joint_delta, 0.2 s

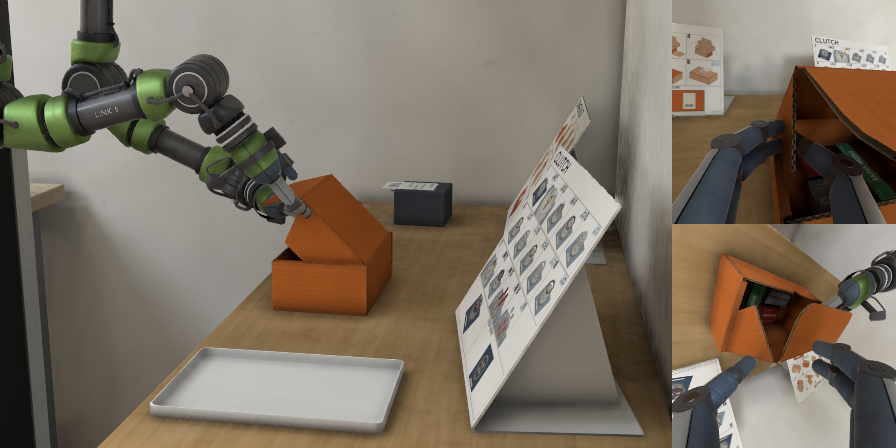R joints 0 -7 113 8 -70 -104, 517 -108 1068, 29 72 -63, -55 66 51, 61, tips 0 -40 146, 12 39 147, -12 38 147. L joints -2 -13 79 101 -50 -21, 539 101 990, 97 -19 -13, -19 -98 -3, 0, tips 0 9 144, 12 -7 145, -12 -7 145. Torso joints 824. Base. Camera 904 -1536 1367, -21 95 -23, 98 22 -1

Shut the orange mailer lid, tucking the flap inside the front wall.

R435536512416497333501t500500500i500501500m500500500 L500501499496500503500t500487493i500513495m500506497 B500500500
